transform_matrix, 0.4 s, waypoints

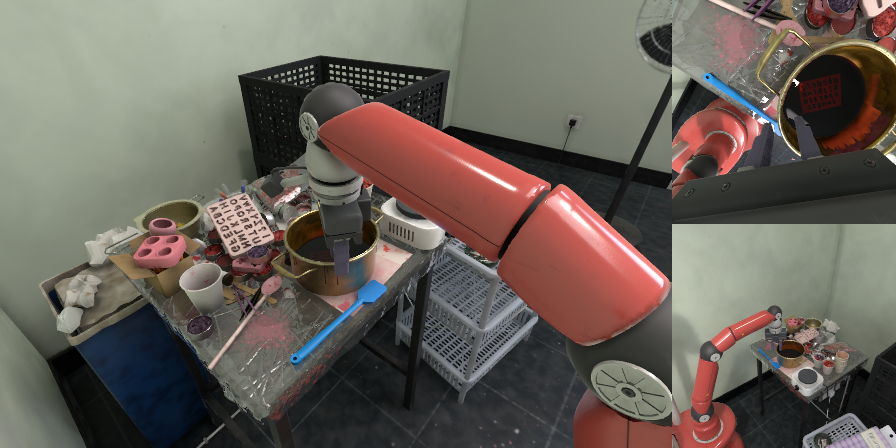R 510 -53 88, 5 -4 -100, 79 -61 6, 30. Camera 218 248 445, 57 -59 -57, -74 -67 -5
matrix: 0.615 0.787 0.047 0.510 0.789 -0.614 -0.036 -0.053 0.000 0.059 -0.998 0.088; gripper: 0.030

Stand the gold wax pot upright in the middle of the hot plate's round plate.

matrix: 0.615 0.787 0.052 0.511 0.789 -0.614 -0.025 -0.055 0.013 0.056 -0.998 0.044; gripper: 0.016
